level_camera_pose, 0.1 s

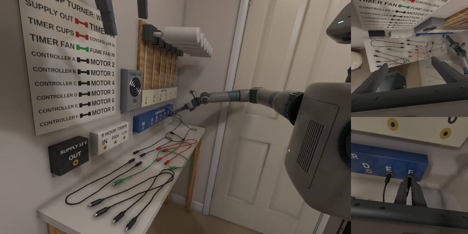R 22 280 1204, -79 55 27, 33 0 94, 12. L -121 -112 415, 0 85 52, 29 -50 81, 128. Base. Camera 403, 3 25 97, 99 -10 0
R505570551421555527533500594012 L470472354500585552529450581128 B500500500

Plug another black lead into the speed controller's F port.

R502570552421555528533500594000
